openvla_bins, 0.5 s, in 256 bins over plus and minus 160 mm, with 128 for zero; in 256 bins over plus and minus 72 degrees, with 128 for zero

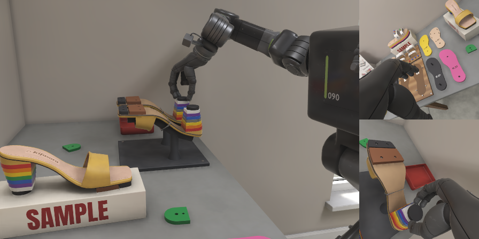R 10 -75 939, -3 96 27, -74 -21 64, 34, tips 15 22 125, 23 70 125, 6 71 125, -10 40 66, -21 39 60. L 272 -72 376, -1 96 27, 94 -8 32, 96, tips 15 12 123, 21 -106 124, 4 -106 125, -13 -107 122, -28 -104 102. Base. Camera 343, 1 -96 -27

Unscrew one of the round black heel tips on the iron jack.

128 128 128 128 84 116 38 128 134 127 128 124 128 128 125 128 128 128 127 128 128 127 128 128 128 128 128 128 255 128 128 128 128 128 128 128 128 128 128 128 128 128 128 128 128 128 128
